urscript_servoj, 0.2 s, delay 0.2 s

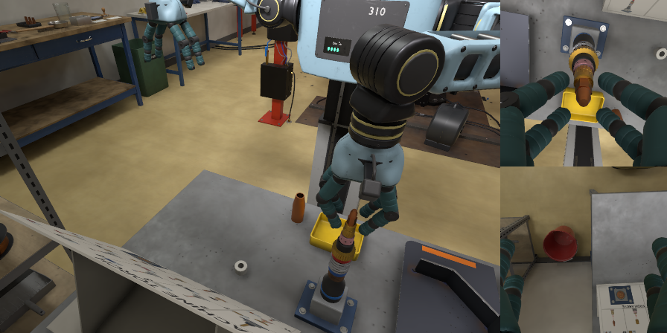R joints 6 107 12 117 -66 98 120, 365 -372 347, 0 0 -100, 0 100 0, 112, tips 19 -66 131, 19 66 131, -19 66 131, -19 -66 131. L joints 94 22 -89 67 -88 93 -35, 573 120 239, 0 0 -100, 18 -98 0, 23, tips 18 20 131, 19 -20 131, -19 -20 131, -19 20 131. Torso joints 787. Base. Camera 914 136 554, -71 -39 -59, -48 88 0
servoj([0.1051, 1.8762, 0.2133, 2.0392, -1.1511, 1.7049, 2.0873]) # right
rq_move(0) # right
set_thumb([0.019, -0.066, 0.131]) # right
set_index([0.019, 0.066, 0.131]) # right
set_middle([-0.019, 0.066, 0.131]) # right
set_ring([-0.019, -0.066, 0.131]) # right
servoj([1.6336, 0.3870, -1.5560, 1.1619, -1.5350, 1.6282, -0.6151]) # left
rq_move(202) # left
set_thumb([0.018, 0.020, 0.131]) # left
set_index([0.019, -0.020, 0.131]) # left
set_middle([-0.019, -0.020, 0.131]) # left
set_ring([-0.019, 0.020, 0.131]) # left
set_torso([0.787])
set_base([0.000, 0.000, 0.0000])

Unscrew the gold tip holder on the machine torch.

servoj([0.1046, 1.8777, 0.2147, 2.0379, -1.1499, 1.7055, 2.0866]) # right
servoj([1.6420, 0.4097, -1.5694, 1.1352, -1.5280, 1.6245, -1.7944]) # left
set_thumb([0.018, 0.019, 0.130]) # left
set_base([0.000, 0.000, -0.0004])
